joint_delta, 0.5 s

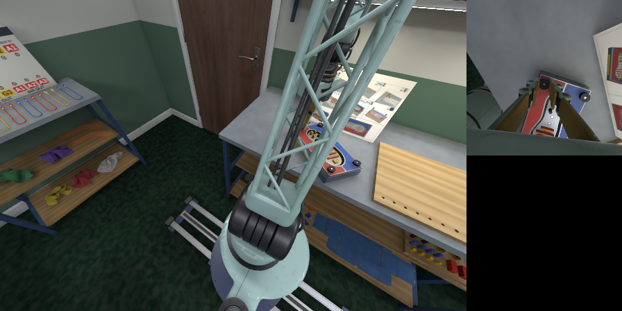R joints 84 19 128 0 33 -54, 85 -544 85, 0 1 -100, -50 -86 0, 26. Torso joints 21. Base. Camera 23 147 595, 36 -52 -77, -83 -56 0

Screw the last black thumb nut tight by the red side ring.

R500500501503498959474 B500500500
